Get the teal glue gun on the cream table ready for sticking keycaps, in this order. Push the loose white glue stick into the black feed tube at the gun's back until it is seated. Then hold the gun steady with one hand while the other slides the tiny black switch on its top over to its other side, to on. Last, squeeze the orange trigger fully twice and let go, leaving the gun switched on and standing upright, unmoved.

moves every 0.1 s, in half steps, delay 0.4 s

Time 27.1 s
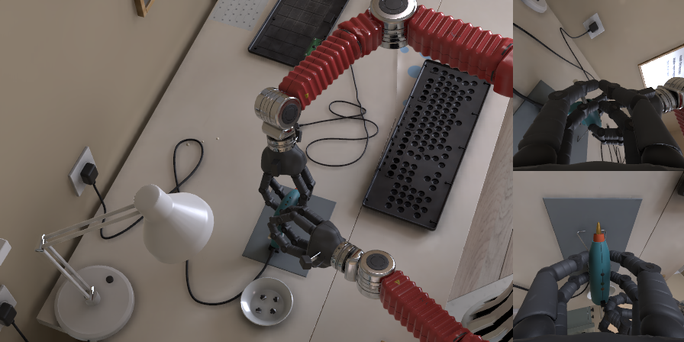C557 R495899488506592461593480469022t519482646i518521646m482522646r482480646e553839564 L490885469422513561522415547000t519506646i518493646m482494646r482507647e590859374

Lt500477485i500506501r500496501
Lt500486489i500508500r500496500
Lt498493493i500512497m500505497r500495497
Lt492500495i500518485m500507486r500492486
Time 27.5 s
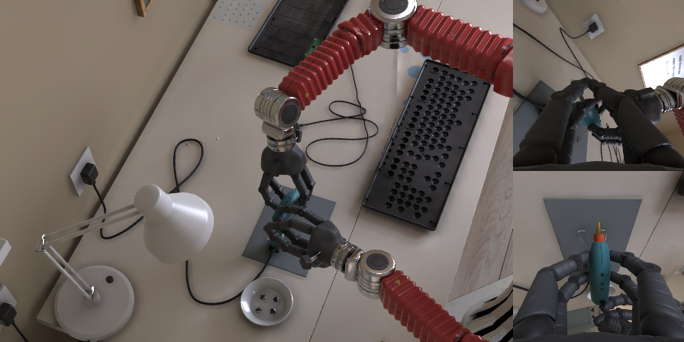C557 R495899488506592461593480469022t519482646i518521646m482522646r482480646e553839564 L490884469422513561522415547000t519487647i518479656m482487653r482516654e590859374

Lt486511499i500515466m500504468r500494467
L502500500t484518499i500507457m500499459r500504459
Lt489514500i500504465m500496466r500506465
Lt495510500i500497482m500495481r500502481
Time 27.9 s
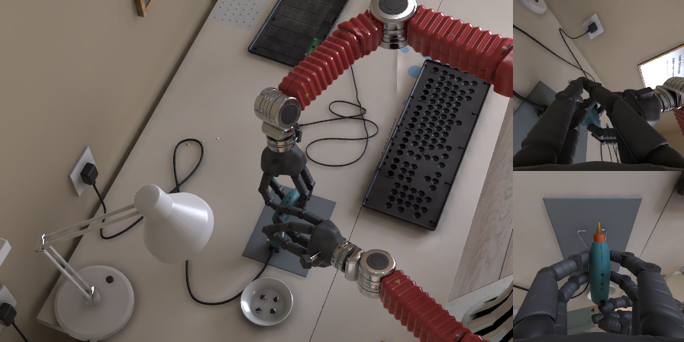C557 R495898488507592461593480468022t519483646i518521646m482522646r482480646e553839564 L490884469422513561522415547000t518484646i518475657m482489654r482512655e590859374

Lt498502500i500497496r500504497
Li500500496m500497498r500502498
L502498504t500499500i500501495r500502498
L502506516t500500501i500502496
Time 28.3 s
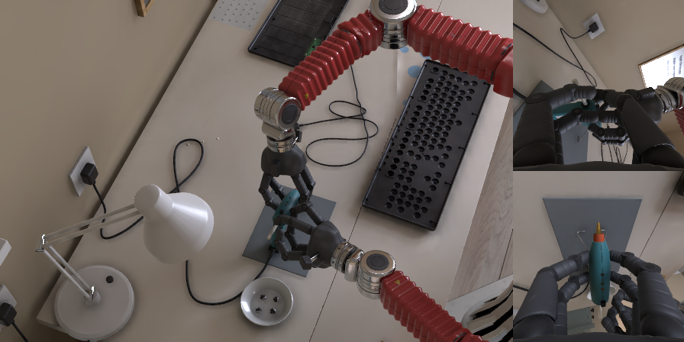C557 R495899488507592461593480469022t519482646i518521646m482522646r482480646e553839564 L490885468422513561522415547000t502500645i518488618m482493615r482508616e590859374

L502512526t500500501
L504510526t500499500i500501499
L508506520t500498500i500501499
L508504518t500499501i500501499
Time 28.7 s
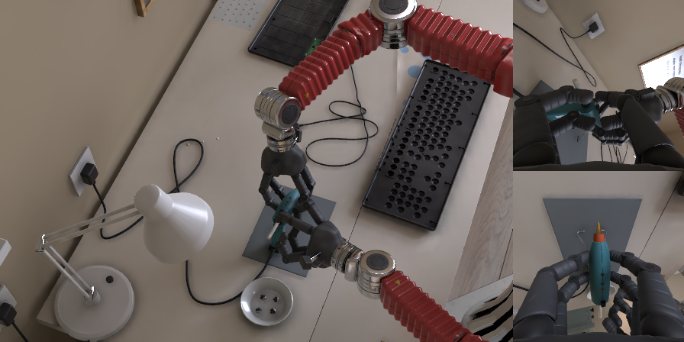C557 R495899488507592461593480469022t519482646i518521646m482522646r482480646e553839564 L490885469422513561522414547000t500502645i518486611m482489609r482511610e590859374

L508502516
L510504518t499499501i500501500m500501500
L510506520t499500501
L508504516t498501500i500501500
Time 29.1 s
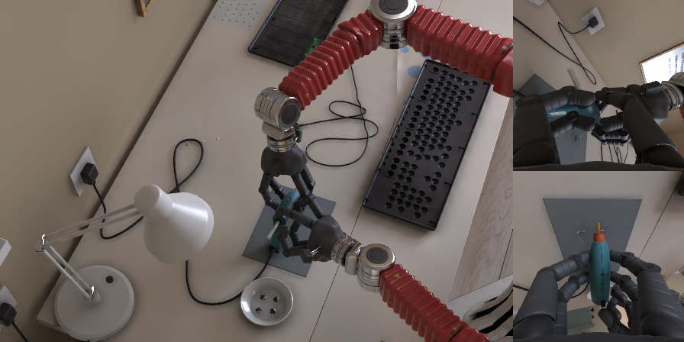C557 R495899488507592461593480469022t519482646i518521646m482522646r482480646e553839564 L490887473422513561522414547000t501501646i518487609m482488608r482511609e590862378

Lt498501500
hold
hold
L506492490498502500500t498502500
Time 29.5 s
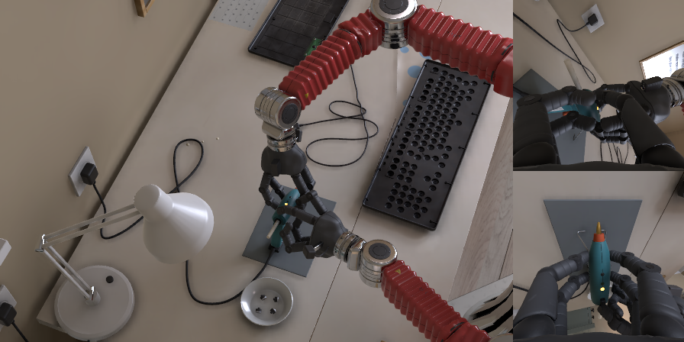C557 R495899488507592461593480469022t519482646i518521646m482522646r482480646e554839564 L492888476421513560522415547000t501499647i518488609m482489608r482511608e590862380

L510486472492502504500
R500496498502500502500m499449465 L516490464484504512500t498500499
R502496500502500500500 L524502468476506518500t500498499
L526512480472506522500t501499500
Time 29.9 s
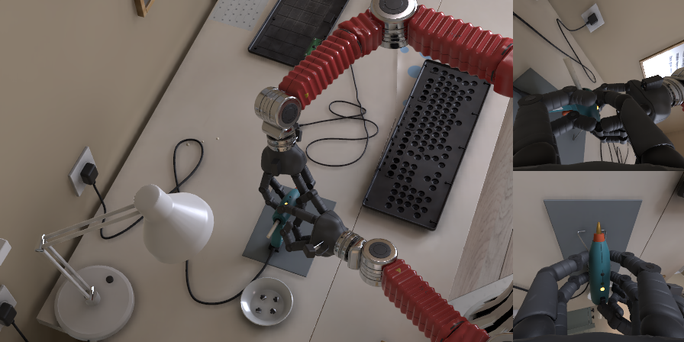C557 R495899488507592461593480469022t519482646i518521646m482522646r482480646e554839564 L492889476421513560522415547000t501499647i518489608m482489608r482511608e590862380

R502498500500500500500 L520514490470506522500
L516518500470508522500
L512516506470508522500
R502498502502500500500 L510518510472508522500
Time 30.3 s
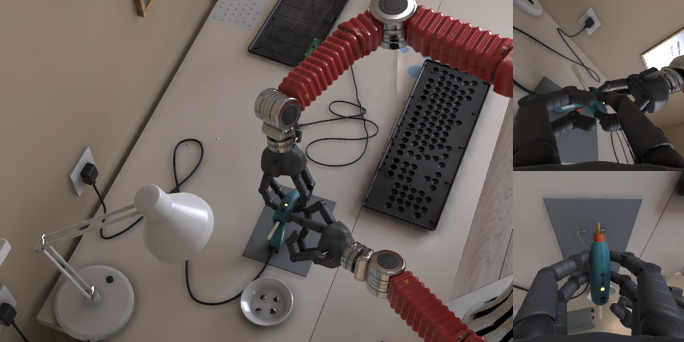C557 R495899488507592462593480469022t519482646i518521646m482522646r482480646e553839564 L496888470422514561532424557000t499500647i518489608m482489608r482511608e591859372

L508516512472508522500
R502498500 L508518512470508522500
L508516514470506524500
R500500500502500498500 L508518516470506522500
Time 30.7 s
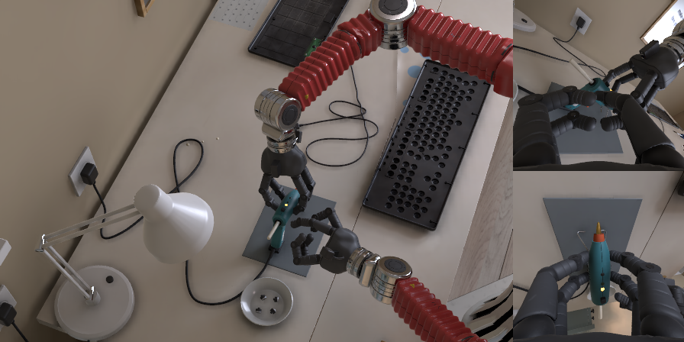C557 R495899488507592462593480469022t519482646i518521646m482522646r482481646e553839563 L499893470423514562547446570000t500500647i518489608m482489608r482511608e591858371

L508518516470508522500
R502500500502500500500 L506518512472508522500
L506518514472506522500
R502500500502500500500 L504518516470506522500
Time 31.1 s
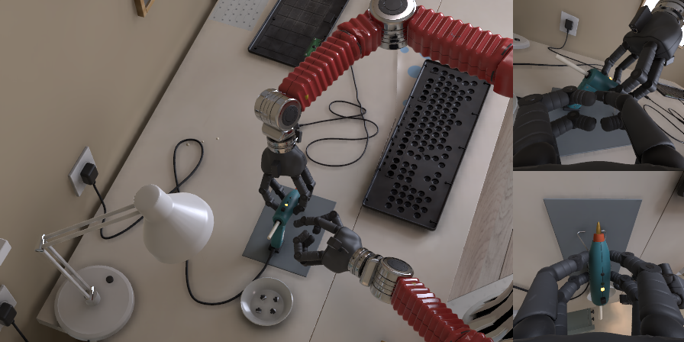C557 R495899488507593463593480469022t519482646i518521646m482522646r482481645e553839563 L500897473424514563558471576000t500500647i518489608m482489608r482511608e590856374

L500516518470506522500
R500502500 L490514520474506518500
L480510522482504514500
R502502500504500500500 L470504520490502506500
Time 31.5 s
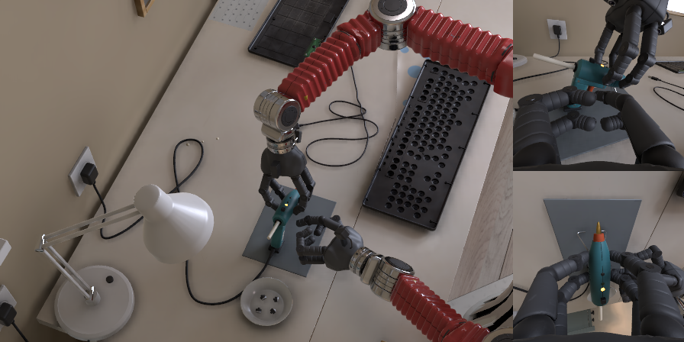C557 R495899488507593463593480468022t519482646i518521646m482522646r482481645e553839563 L501902475425515564565498576000t500500647i518489608m482489608r482511608e588855378

L468502516
L480498510500500500500
hold
Lt501500500
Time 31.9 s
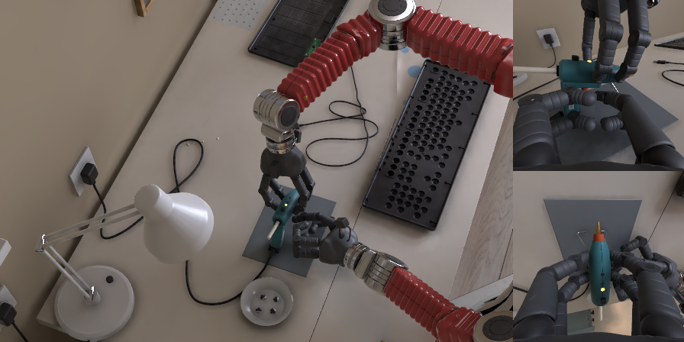C557 R495899488507593464593480468022t519482646i518521646m482522646r482481645e553839563 L498905480425516565567519572000t500500647i518489608m482489608r482511608e586854385

hold
L498494500
L492494486
L486494472502498500500
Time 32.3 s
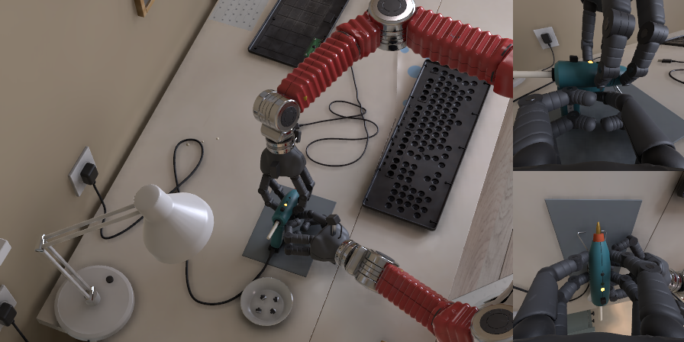C557 R494899488507593464593481468022t519482646i518521646m482522646r482481645e552839562 L495906482426517565567520572000t500500647i518489608m482489608r482511608e586856390

L482494464504498500500
L479496460504498500500t501497499
L477496454504498500500
R504502504502500498500i499450466m499449465r499548467 L479496456t501492497
L484496464t500489496
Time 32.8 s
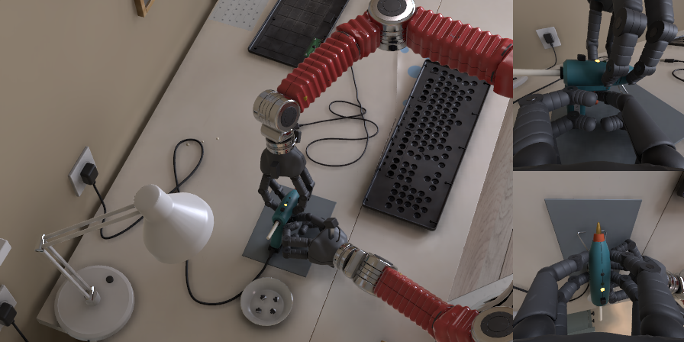C557 R494899488507593464593481468022t519482646i518521646m482522646r482481645e552839562 L493906479425516565567520572000t500503648i518490608m482489608r482511608e587857388

Ri499451466m499449465r499548467 Lt499484495
Ri499451466m499449465r499548467 L490496482500496500500t499479493
Ri499451466m499449465r499548467 Lt499477492
Ri499451466m499449465r499548467 Lt499474491
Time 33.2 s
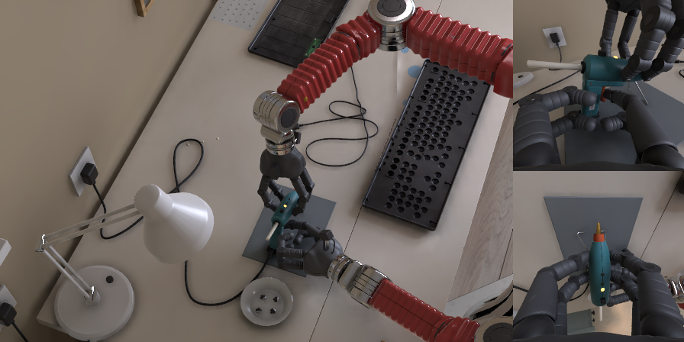C557 R494899487507593464593481468022t518482646i518521646m482522646r482481645e552839562 L490906473426515565567518572010t501515652i518489608m482489608r482511608e588859385

Ri499451466m499449465r499548467 L492498484500496500500t499473490
Ri499451466m499449465r499548467 L498498498t499471489
Ri499451466m499449465r499548467 L502496512t499471488
Ri499450466m499449465r499548467 L506496522498498502500t499472487
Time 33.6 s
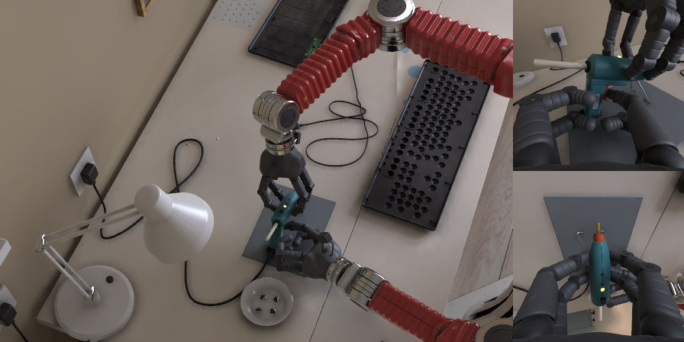C557 R494899487507593464593481468022t518482646i518521646m482522646r482480645e552839562 L490905472426515566567517572013t501518652i518489608m482489608r482511608e588859384

Ri499450466m499449465r499548467 L508494526t500475487
Ri499450465m499449465r499548467 L512494530t501478488
Ri499450465m499449465r499548467 L510492528498498502500t501484490
Ri499450465m499449465r499548467 L506490516t501490494
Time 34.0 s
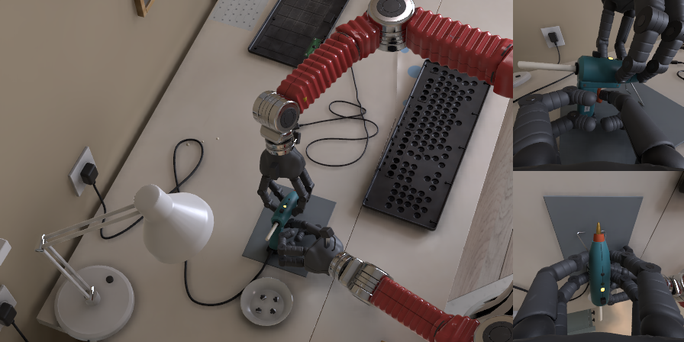C557 R494899487507593464593481468022t518482646i518521646m482522646r482481645e552839562 L492906476426515565567517572000t499505648i518489608m482489608r482511608e588859386

Ri499450465m499449465r499548467 L500490502t501495497
Ri499450465m499449465r499548467 L492490486t500501500
Ri499450465m499449465r499548467 L488490474t500503502
Ri499450465m499449465r499548467 L484490466t500503502
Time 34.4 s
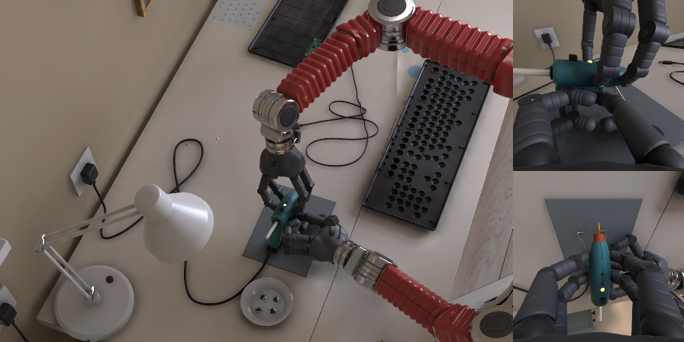C557 R494899488507593464593480468022t519482646i518521646m482522646r482481645e552839562 L494906483426516565567519572000t500487639i518489608m482489608r482511608e587859390

Ri499450465m499449465r499548467 L484492464t500501501
Ri499450465m499449465r499548467 L481494462t501499499
Ri499450465m499449465r499548467 L479496460t501497499
Ri499450465m499449465r499548467 L479496458t501496498
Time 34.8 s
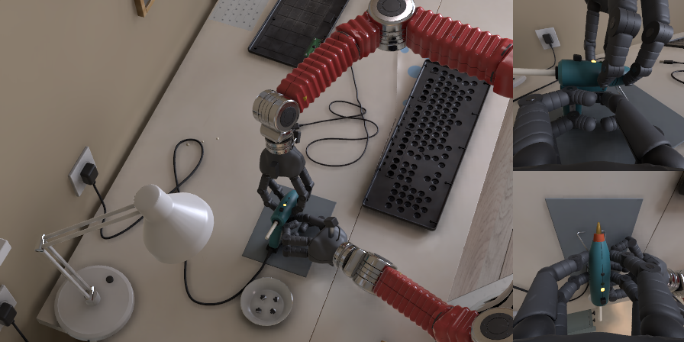C557 R494899488507593464593481468022t519482646i518521646m482522646r482480645e552839562 L493906480426515565567519572000t499494643i518489608m482489608r482511608e587859389

Ri499450465m499449465r498548467 L479496458
Ri498450465m499449465r498548467 L482496468
Ri498450465m498449465r498548467 Lt500482494
Ri498450465m498449465r498548467 Lt500478493
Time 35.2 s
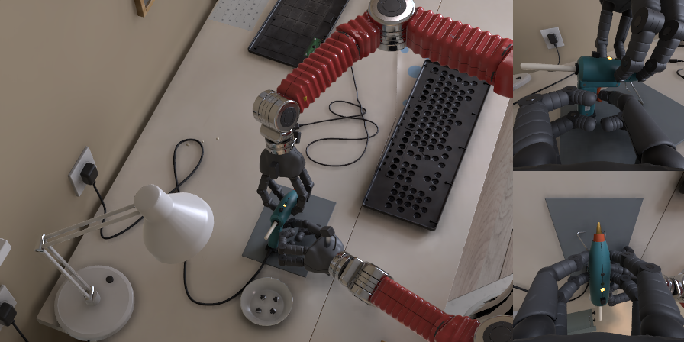C557 R494899487507593464593481467022t519482646i518521646m482522646r482480645e552839562 L491906475426515566567519571003t500509649i518489608m482489608r482511608e588859385

Ri498450465m498449465r498548467 Lt500477492
Ri498450465m498449465r498548467 L490498486t500473490
Ri498450465m498449465r498548467 L496498500t499475492
Ri498450465m498449465r498548467 L502496516t500473490
Ri498450465m498449465r498548467 L506496526500498500500t500476490
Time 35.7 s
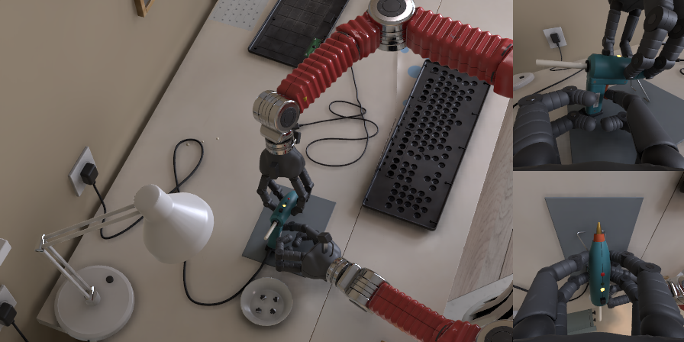C557 R494899487506593464593481467022t519482646i518521646m482522646r482480645e552839562 L490905472427515566568519571012t500517652i518489608m482489608r482511608e588860384

Ri498450465m498449465r498548467 L510496530
Ri498450465m498449465r498548467 L514494528502498502500t501484493
Ri498450465m498449465r498548467 L522492522t501490496
R506502504500498500500i498450465m498449465r498548468 L534492504t501495498
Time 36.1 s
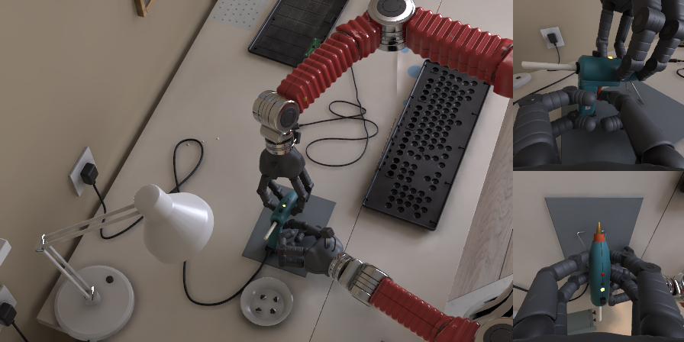C557 R494899487506593464593481467022t519482646i518521646m482522646r482480645e552839562 L492906476426516566568519571000t499505648i518489608m482489608r482511608e588860385

R506500502i498450465m498449465r498548468 L544492485t501501500
R504498502498500500500i498450465m498449465r498548468 L552482475t500506503
R504496502i498450465m498449465r498548468 L556466467t500509504
R504494502496498500500t501536478i498450465m498449465r498548467 L556444463t500508504e503432440
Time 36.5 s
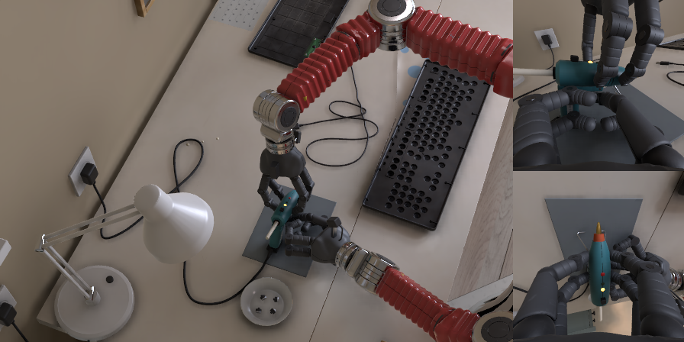C557 R494899488507593464593481468022t519482646i518521646m482522646r482481645e552839562 L496905481426515566567518572000t500489642i518489608m482489608r482511608e587859388

Ri498450465m498449465r498548467 L551432461
R500494502498500502500i498450465m498449465r498548467 L542436467t500503501
Ri498450465m498449465r498548467 L532450474
Ri498450465m498449465r498548467 L520468486
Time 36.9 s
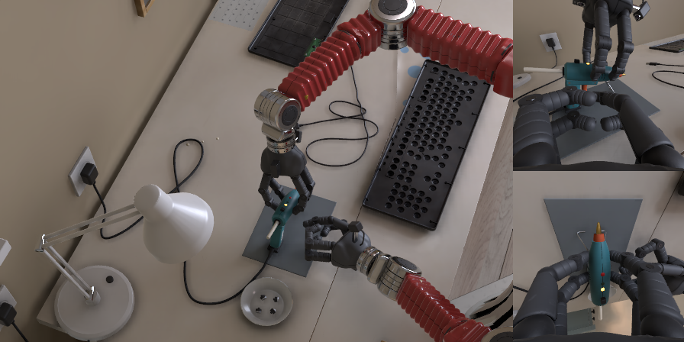C557 R495899488507592462593480468022t519482646i518521646m482522646r482481645e553839563 L507901475426515565567518572000t500496645i518489608m482489608r482511608e588852377

R502496500i498450465m498449465r498548467
R502496500i498450465m498449465r498548467
Ri498450465m498449465r498548467
Ri498450465m498449465r498548467
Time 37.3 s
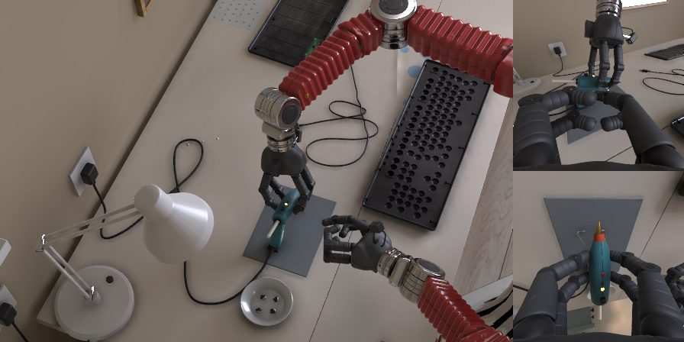C557 R495899488506592461593481469022t519483646i518521646m482522646r482480645e553839564 L515889468426515565567518572000t500500647i518489608m482489608r482511608e589838367

Ri498450465m498449465r498548467
Rt500520491i499471487m499470487r499528488
Rt500499500i500499500m500499500r500501500
Ri500500501m500500501r500500501
Ri500501500m500500499r500500499
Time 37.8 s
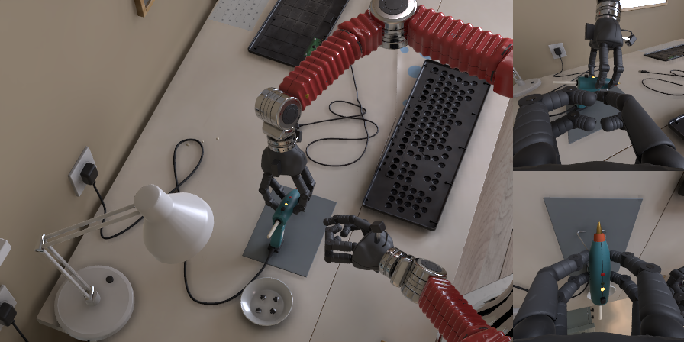C557 R495899488506592461593481469022t519483646i518521646m482522646r482480645e553839564 L515888468426515566567518572000t500500647i518489608m482489608r482511608e590837366

Rt500500499m500500499r500500499
Ri500500499m500500499
Rt500496500i500504500m500503500r500497500
Rt500489501i500509500m500508500r500492500
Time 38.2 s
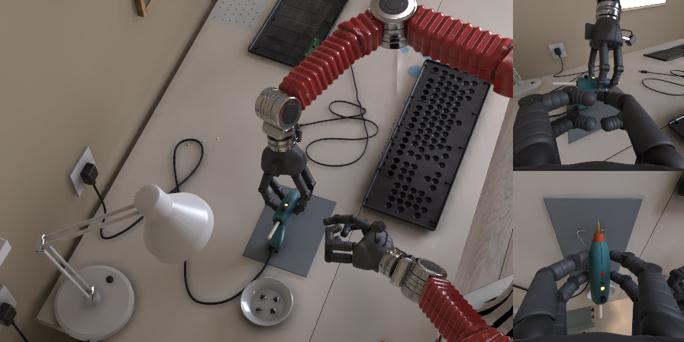C557 R495898488506592461593481469027t519480646i518523647m482524647r482478647e553839564 L515888468426515566567518572000t500500647i518489608m482489608r482511608e590837366

Rt499489501i500509500m500508500r500490500
Rt499493500i500505500m500505500r500493500
Rt499498500m500501500r500497500
Rm500499500
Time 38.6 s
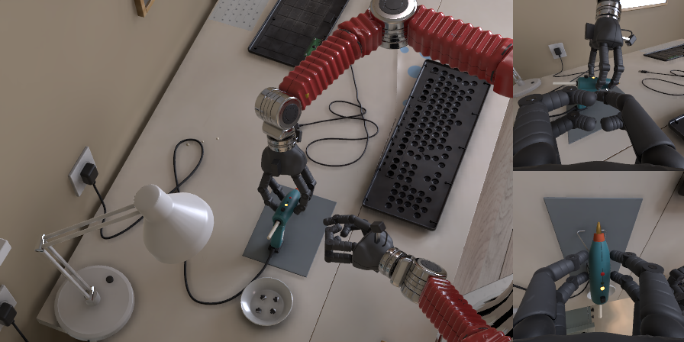C557 R495898488506592461593481469031t519478646i518525646m482526646r482476646e553839564 L515888468426515566567518572000t500500647i518489608m482489608r482511608e590837366

R500488504t500496500i500504500m500503500r500496500
R500470512t500495500m500504500
R498452518i500504500
R498442518
R498430516
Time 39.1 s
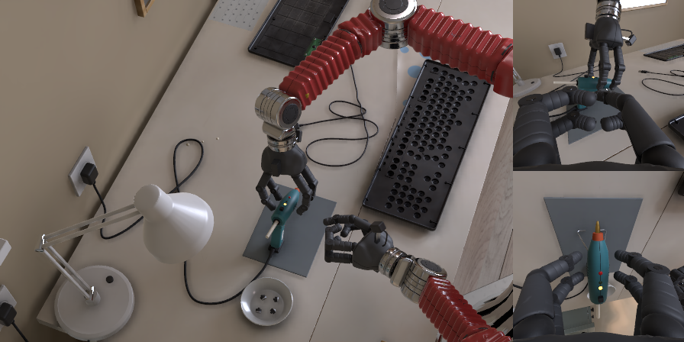C557 R495898488506592461593481469046t518469646i518532646m482532646r482468646e554839564 L515888468426515566567518572000t500500647i518489608m482489608r482511608e590837366

R500420514
R500422512
R500434508
R500458504
